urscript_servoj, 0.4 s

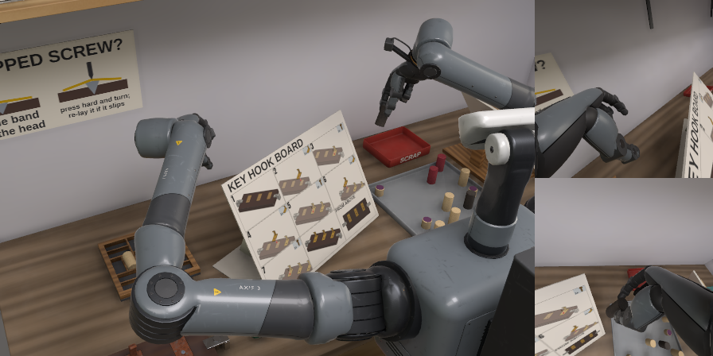R joints 70 71 -39 111 81 -97 90, 586 -196 1054, -9 38 -92, 83 -48 -28, 8, tips 16 31 123, 25 65 124, 6 45 63, -13 42 57. L joints 50 94 -32 110 112 -43 17, 611 262 1049, 14 -46 -88, -91 28 -29, 39, tips 17 -8 124, 27 -84 125, 6 -44 75, -13 -40 66. Torso joints 518. Base. Camera -441 627 1793, 72 -35 -60, -43 -90 1
servoj([1.2291, 1.2370, -0.6787, 1.9351, 1.4178, -1.6981, 1.5733]) # right
rq_move(235) # right
set_thumb([0.016, 0.031, 0.123]) # right
set_index([0.025, 0.065, 0.124]) # right
set_middle([0.006, 0.045, 0.063]) # right
set_ring([-0.013, 0.042, 0.057]) # right
servoj([0.8682, 1.6431, -0.5628, 1.9137, 1.9555, -0.7583, 0.2927]) # left
rq_move(152) # left
set_thumb([0.017, -0.008, 0.124]) # left
set_index([0.027, -0.084, 0.125]) # left
set_middle([0.006, -0.044, 0.075]) # left
set_ring([-0.013, -0.040, 0.066]) # left
set_torso([0.518])
set_base([0.000, 0.000, 0.0000])

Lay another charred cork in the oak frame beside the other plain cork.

servoj([1.3405, 1.0338, -0.6752, 1.7677, 1.4969, -1.6137, 1.4763]) # right
rq_move(255) # right
set_thumb([0.019, 0.041, 0.121]) # right
set_index([0.024, 0.057, 0.123]) # right
set_ring([-0.013, 0.041, 0.057]) # right
servoj([0.8912, 1.5527, -0.4538, 1.8582, 2.1215, -0.7961, 0.0743]) # left
set_thumb([0.017, -0.009, 0.124]) # left
set_middle([0.006, -0.044, 0.074]) # left
